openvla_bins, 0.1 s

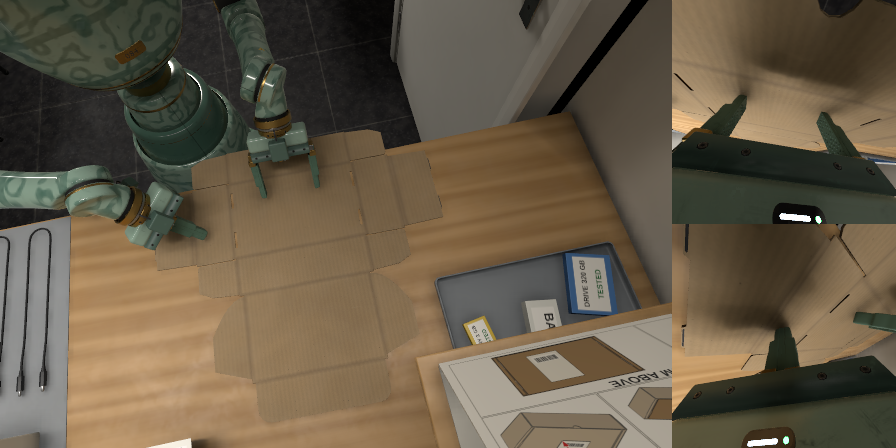R -272 17 817, 62 34 71, 49 -87 -2, 0. L -94 -78 839, 16 81 56, 98 -19 1, 99. Base. Camera 1578, -6 -33 -94

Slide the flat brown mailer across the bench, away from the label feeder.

126 120 132 128 128 128 0 127 120 131 128 128 128 229 128 128 128
